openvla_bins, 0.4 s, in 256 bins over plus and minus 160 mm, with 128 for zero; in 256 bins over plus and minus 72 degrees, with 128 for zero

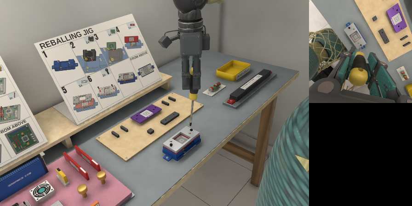R 106 -66 748, 8 85 52, 9 -53 84, 31. Camera 570, -9 -84 -53

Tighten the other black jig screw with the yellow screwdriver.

128 128 127 121 57 85 52
